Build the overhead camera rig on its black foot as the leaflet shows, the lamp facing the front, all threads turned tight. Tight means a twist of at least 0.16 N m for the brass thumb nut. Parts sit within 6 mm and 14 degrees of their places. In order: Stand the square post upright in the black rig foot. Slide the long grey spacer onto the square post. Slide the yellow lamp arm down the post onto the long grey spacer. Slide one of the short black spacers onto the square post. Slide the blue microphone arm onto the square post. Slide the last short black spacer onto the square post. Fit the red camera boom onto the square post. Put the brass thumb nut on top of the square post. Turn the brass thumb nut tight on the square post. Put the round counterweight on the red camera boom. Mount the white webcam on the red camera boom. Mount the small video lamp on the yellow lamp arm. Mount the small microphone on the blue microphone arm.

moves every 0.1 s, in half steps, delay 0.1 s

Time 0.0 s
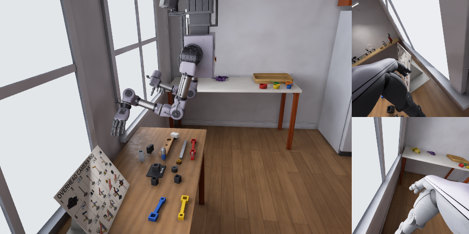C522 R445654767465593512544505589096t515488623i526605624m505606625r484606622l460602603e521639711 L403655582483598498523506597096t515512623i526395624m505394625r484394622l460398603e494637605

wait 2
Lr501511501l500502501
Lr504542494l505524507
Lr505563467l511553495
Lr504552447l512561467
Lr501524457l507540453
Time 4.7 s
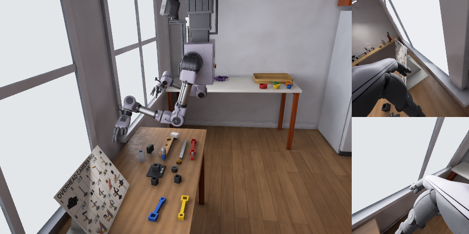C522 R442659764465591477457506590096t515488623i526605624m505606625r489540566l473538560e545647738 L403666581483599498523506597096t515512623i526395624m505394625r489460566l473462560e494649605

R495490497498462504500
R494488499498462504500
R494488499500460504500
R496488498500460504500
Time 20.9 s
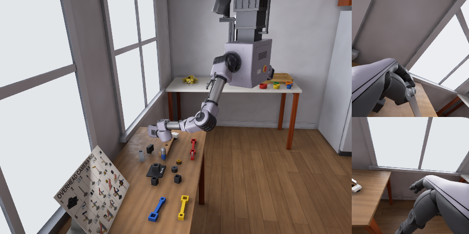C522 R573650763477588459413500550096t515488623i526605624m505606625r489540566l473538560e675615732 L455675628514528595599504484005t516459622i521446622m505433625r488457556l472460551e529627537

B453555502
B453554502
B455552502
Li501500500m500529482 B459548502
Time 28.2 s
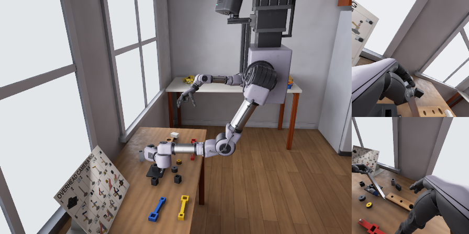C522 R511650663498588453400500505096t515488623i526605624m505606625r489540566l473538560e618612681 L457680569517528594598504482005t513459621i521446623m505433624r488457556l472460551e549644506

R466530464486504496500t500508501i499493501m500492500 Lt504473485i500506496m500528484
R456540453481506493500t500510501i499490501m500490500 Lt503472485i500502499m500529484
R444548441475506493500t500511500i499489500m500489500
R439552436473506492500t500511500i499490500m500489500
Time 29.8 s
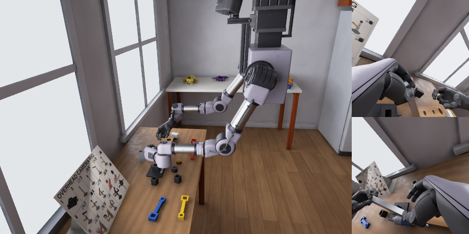C522 R466688612500537407404528511029t516527623i523571625m505571624r489540565l473538559e562637628 L457680569516529594598504482004t514459622i521449621m505433624r488457556l472460551e549644506

R488530446
R495518464
R499508484
hold
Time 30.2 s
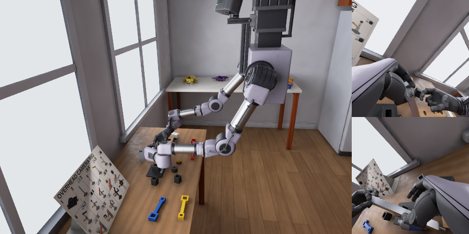C522 R463694601499533406405530511038t515520624i523573625m505574625r489540566l473538559e556634623 L456680568516529594598504482004t514459622i521449621m505433624r488457556l472460551e549644506

hold
Lt504472485i500502499
hold
hold
R502502492501502503500
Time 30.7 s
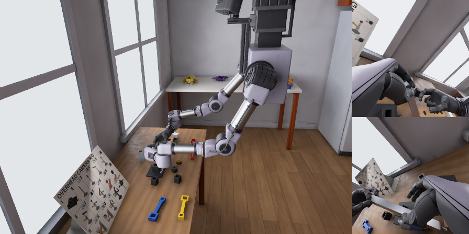C522 R463694600499534406405530511039t515520624i523574625m505574625r489540566l473538559e556635622 L456680569516529594598504482004t514459622i521449621m505433624r488457556l472460551e549644506

R502506481502504505500
R501512465502506505500
R499516455504506506500
R498516453
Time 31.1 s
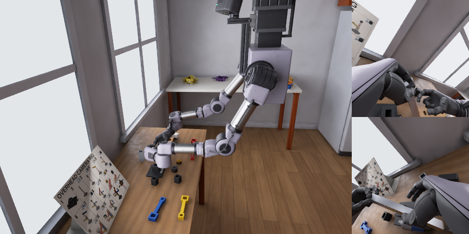C522 R463695597497534406405528513039t515520624i523574625m505574625r489540566l473538559e559637619 L457680569516529594598504482004t514459622i521449621m505433624r488457556l472460551e549644506

R499516455501502503500t500501500i500499500m500498500
R498512471t500503500
R498506486t501516497i499493499m500492498r500500498l500500499
R498502495t500501500i500498500m500498500r500500499l500500501
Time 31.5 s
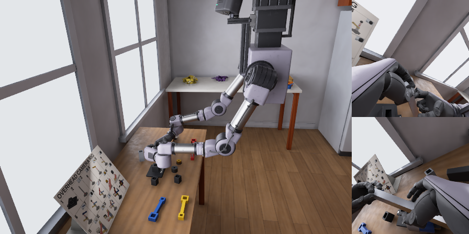C522 R463699588494535407404525516037t515521624i523573625m505573625r489540566l473538559e559638614 L456680568516529594598504482004t514459622i521449621m505433624r488457556l472460551e549644506

Rt501509498i500495499m500495498r500500499l500500499
Rt500493502i500502501m500503501r500500501l500500501
Rt500497501i500501501m500500501 Lt505472485i500501499m500529483
Rt499499502i500498501m500497502
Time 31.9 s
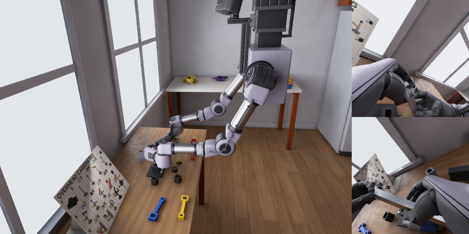C522 R462699587494536407404525516025t515529623i522569625m505568624r489540565l473538559e559637613 L457680569516529594598504482004t514459622i521449621m505433624r488457556l472460551e549644506

Rt500506500i499493500m500492500
Rt500510500i499490500
Rt500505500i499494500m500494500
Rt500499500i499495500m500495500
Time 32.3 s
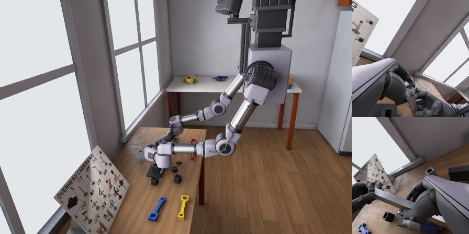C522 R462699587494536407404525516019t515530624i522564626m505563625r489540566l473538560e559637613 L456680569516529594598504482004t515459622i521449621m505433624r488457556l472460551e549644506

Rt502515495i499493497m500493497r500500499l500500499
Rt504532487i499485494m500487493r500500497l500500497
Rt505542478i498481491m500483489
Ri498480491m500482490r500500497
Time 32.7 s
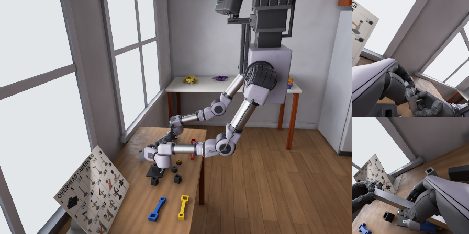C522 R462699587494536407404525516015t515531624i522561625m505561625r489540565l473538559e559637613 L457680569516529594598504482004t515459622i521449621m505433624r488457556l472460551e549644506

Rt506541478i498478491m500480490r500500497l500500498
Rl500500498
Rt506540479r500500497l500500498
Rt506536482i498479492m500481491r500501497l500500498 Lt503478490i500501500m500522489
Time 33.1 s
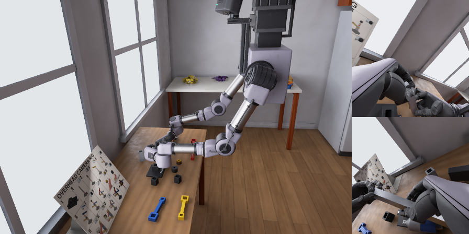C522 R462699587494536407404525516014t515533624i522562625m505561625r489540561l473538556e559637613 L456680569516529594598504482004t515459622i521449621m505433624r488457556l472460551e549644506

Rt505534484i498481492m500482491l500501498 Lt501492497i500501500m500508497
Rt505532486i499482493m500483492r500501498l500501498 Lt500501500i500499500m500500501
Rt504530487i499483494m500485493r500501498l500501498 Lm500499500
Rt504529488i499484494l500501498 Lt500501500i500499500
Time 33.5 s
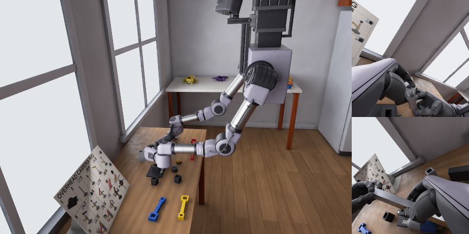C522 R462699587493536407404525516014t515533624i522561625m505561625r488541558l473538553e559637613 L456680569516529594598504482006t515460622i521448621m505432624r488457556l472460551e549644506

Rt504528488i499485494m500486493r500501499 Li500498500m500500499
Rt504527489r500501499l500501499 Lt500502499i500497500m500498499
Rl500501499 Lt500510501i501490502m500493500r500501503l500501502
Rt504530487i499484494m500485493 Lt500515502i501488504m500492501r500502506l500501504
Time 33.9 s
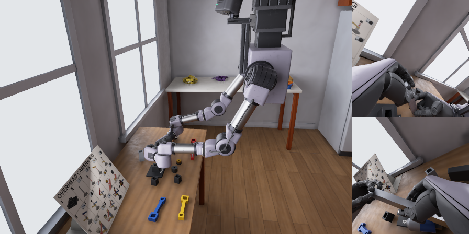C522 R462699587494536407404525516014t515532624i522561625m505561625r488543556l472540551e559637613 L457680569517528594598504482011t515463622i521446621m505429624r488457556l472460551e549644506

Rt505531486i499483493m500484492 Lt500512502i501488503m500495501r500502508l500501505
Rt505532485 Li501492502m500499501l500501505
Rt505532486 L498498495t500506500i501491501m500497500r500501504l500501504
L499492488t500507501i501491501m500495500l500501503
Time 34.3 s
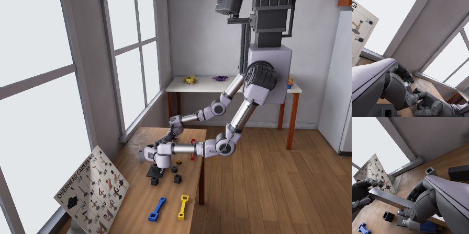C522 R462699587494536407404525516014t515532624i522561625m505561625r488543556l472540550e559637613 L456680569517528594598504482033t515476624i522433624m505423625r489460563l473462556e549644506

Rt505532485 L497484479m500496500r500500502
L495478469m500499500l500500501
L493474459m500501500l500500501
L492472456i500499500m500502500
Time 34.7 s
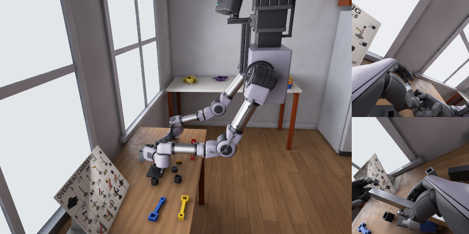C522 R462699587494536407404525516014t515532624i522561625m505561625r488543556l472540550e559637613 L456676564516529594598504482046t515483625i523424625m505419625r489460566l473462559e550645503

L494474462m500503500
L495480473m500503500
L497490488
L498496495
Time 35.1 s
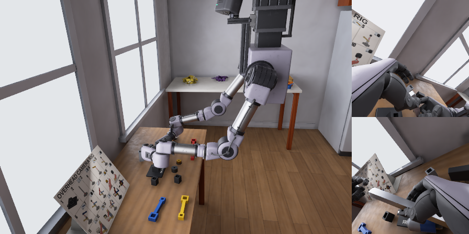C522 R462699587494536407404525516014t515533624i522561625m505561625r488543556l472540550e559637613 L455672557517529594598504482045t515483625i523423625m505422625r489460566l473462560e550645497

hold
hold
R500490500 L503496488496500500500
R500480500 L508490473490502502500
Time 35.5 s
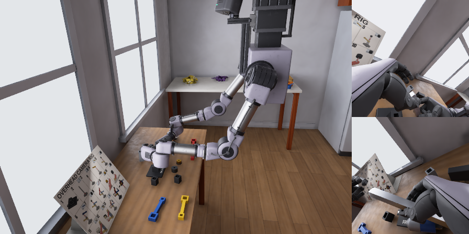C522 R462699587494536407404525516014t515533624i522561625m505561625r488543556l472540550e559637613 L454672556517529594598503482045t515483625i523423625m505423625r489460566l473462560e550645496

R502466501502498501500 L516482448482504505500
R505456504505498503500 L523474427477506507500
R507456508510496507500 L526466411471506506500
R514462513516492512500 L530462402466508506500
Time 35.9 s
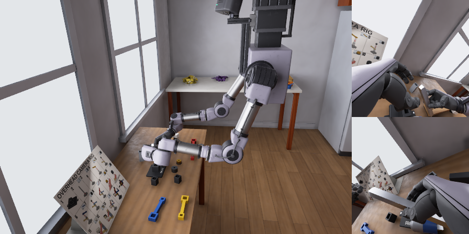C522 R463693588494537407404524516014t515533624i522561625m505561625r488543556l472540550e563640611 L457669547517539590598504479045t515483625i523423625m505423625r489460566l473462560e554646489

R518474519524488515500 L532460398465508508500
R520482523529488518500 L532462398465510508500
R522488524531486519500 L532462398465510508500
R523488522531486519500 L531462400467508509500
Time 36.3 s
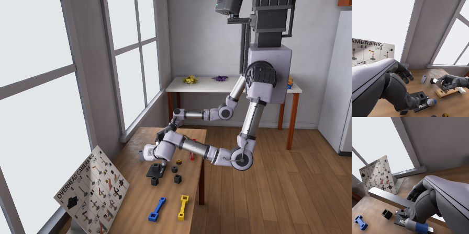C522 R467688592496553415401510511014t515533624i522561625m505561625r488543556l472540550e570644610 L465661523519564575596503472045t515483625i523423625m505423625r489460566l473462560e559643471

R522488524531486519500 L531464400465508508500
R525490523531486519500 L532464402465508508500
R523490522530486521500 L529466410468508507500
R525490523530486521500 L525470417472508507500
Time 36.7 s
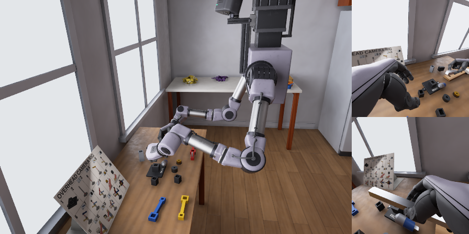C522 R472686597495570429400495502014t515532624i522561625m505561625r488543556l472540550e575646609 L471654502518581556594502467045t515483625i523423625m505423625r489460566l473462560e563632448

R525490523531486519500 L519478440480506504500
R524488524531486519500t506533485i499482493m500483491 L514484460488504503500
R523490522531488519500 L506494483495502502500
R523490522531488519500
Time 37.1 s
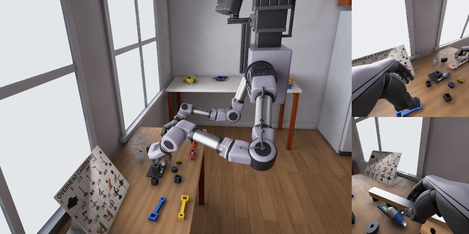C522 R477685603490583446402482490014t515532624i522561625m505561625r488543556l472540550e581648608 L475650490517588544593500463045t515483625i523423625m505423625r489460566l473462560e566615432

R526492521531486519500
R525490523531486519500
R527492522531486519500
R526492521531486519500
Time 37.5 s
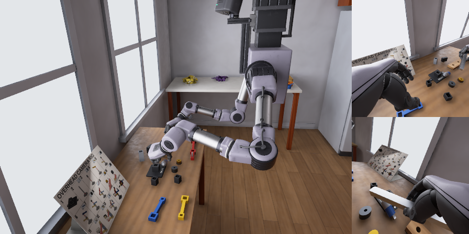C522 R482683608482592464407472475014t516532624i522561625m505561625r488543556l472540550e587650607 L475650490517588544593500463045t515483625i523423625m505423625r489460566l473462560e566614431

R525492523531486519500
R525492523531488519500
R526492521531488519500
R526494521531486519500
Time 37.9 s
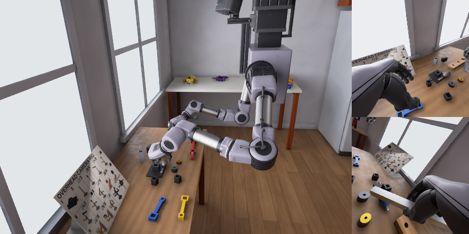C522 R487682613472594483414467460014t516532624i522561625m505561625r488543556l472540550e594651606 L475650490517588544593500463045t515483625i523423625m505423625r489460566l473462560e566614431

R526494521531486519500
R527492523531486519500
R527494523531486519500
R525494523531488519500
